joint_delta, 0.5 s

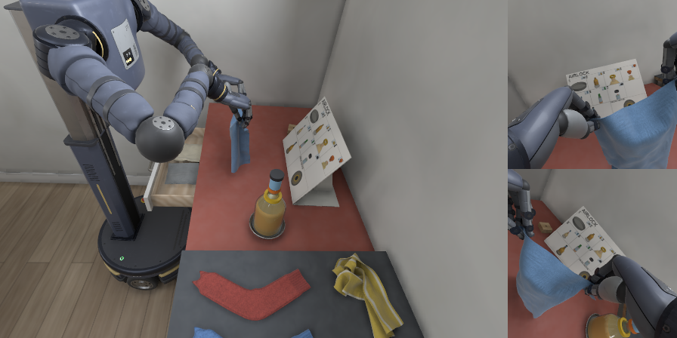R joints 73 39 -89 127 29 -77 72, 486 -61 1052, 17 0 -99, 93 33 16, 0, tips 16 45 125, 22 55 127, 4 50 126, -13 47 122, -28 49 109. L joints 27 54 -60 133 -6 -57 97, 474 117 1023, 38 -44 -81, -92 -14 -36, 0, tips 14 -40 125, 21 -51 126, 4 -48 125, -13 -47 122, -28 -49 110. Torso joints 809. Base. Camera 492 -847 1572, 5 73 -69, 100 1 8

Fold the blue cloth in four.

R462468505504446402606500t501518494i499488496m500494497r500500500l500500500 L497507490515451495467500t502483494i499511496m500503498r500500500l501499500 B500500500
